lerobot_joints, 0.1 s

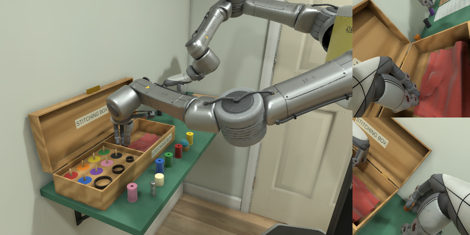R joints 97 45 -108 102 -138 58 -75, 674 -121 128, 18 -1 -98, 98 -6 18, 31, tips 15 27 134, 25 74 136, 7 74 135, -12 75 131. L joints 59 28 -49 61 82 -54 -38, 793 92 47, 7 -7 -100, -41 91 -9, 0, tips 18 -46 135, 25 -57 136, 7 -55 136, -11 -55 132. Torso joints 740. Base. Camera 490 875 498, 14 -91 -39, -99 -17 3
{"right_j1.pos": 96.7, "right_j2.pos": 45.4, "right_j3.pos": -107.5, "right_j4.pos": 101.8, "right_j5.pos": -137.5, "right_j6.pos": 57.9, "right_j7.pos": -74.7, "right_grip.pos": 30, "right_thumb_x.pos": 14.7, "right_thumb_y.pos": 26.9, "right_thumb_z.pos": 134.2, "right_index_x.pos": 24.8, "right_index_y.pos": 74.3, "right_index_z.pos": 135.8, "right_middle_x.pos": 6.9, "right_middle_y.pos": 74.2, "right_middle_z.pos": 135.5, "right_ring_x.pos": -11.6, "right_ring_y.pos": 75.4, "right_ring_z.pos": 131.4, "left_j1.pos": 58.9, "left_j2.pos": 27.8, "left_j3.pos": -48.7, "left_j4.pos": 61.1, "left_j5.pos": 82.3, "left_j6.pos": -54.0, "left_j7.pos": -37.9, "left_grip.pos": 0, "left_thumb_x.pos": 17.7, "left_thumb_y.pos": -45.7, "left_thumb_z.pos": 134.7, "left_index_x.pos": 25.5, "left_index_y.pos": -56.7, "left_index_z.pos": 135.7, "left_middle_x.pos": 6.8, "left_middle_y.pos": -55.1, "left_middle_z.pos": 135.6, "left_ring_x.pos": -11.3, "left_ring_y.pos": -55.2, "left_ring_z.pos": 131.6, "t1.pos": 740.4, "forward.pos": 0.0, "left.pos": 0.0, "turn_left.pos": 0.0}

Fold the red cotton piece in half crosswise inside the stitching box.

{"right_j1.pos": 96.7, "right_j2.pos": 45.2, "right_j3.pos": -107.5, "right_j4.pos": 101.6, "right_j5.pos": -137.4, "right_j6.pos": 57.9, "right_j7.pos": -74.8, "right_grip.pos": 30, "right_thumb_x.pos": 15.0, "right_thumb_y.pos": 26.8, "right_thumb_z.pos": 134.3, "right_index_x.pos": 24.8, "right_index_y.pos": 73.7, "right_index_z.pos": 135.8, "right_middle_x.pos": 6.8, "right_middle_y.pos": 74.3, "right_middle_z.pos": 135.4, "right_ring_x.pos": -11.5, "right_ring_y.pos": 75.0, "right_ring_z.pos": 131.4, "left_j1.pos": 58.7, "left_j2.pos": 27.9, "left_j3.pos": -48.8, "left_j4.pos": 61.6, "left_j5.pos": 81.7, "left_j6.pos": -53.6, "left_j7.pos": -36.7, "left_grip.pos": 0, "left_thumb_x.pos": 17.7, "left_thumb_y.pos": -49.0, "left_thumb_z.pos": 133.6, "left_index_x.pos": 24.4, "left_index_y.pos": -53.6, "left_index_z.pos": 134.6, "left_middle_x.pos": 6.7, "left_middle_y.pos": -53.7, "left_middle_z.pos": 134.7, "left_ring_x.pos": -11.3, "left_ring_y.pos": -55.3, "left_ring_z.pos": 131.5, "t1.pos": 740.4, "forward.pos": 0.0, "left.pos": 0.0, "turn_left.pos": 0.0}
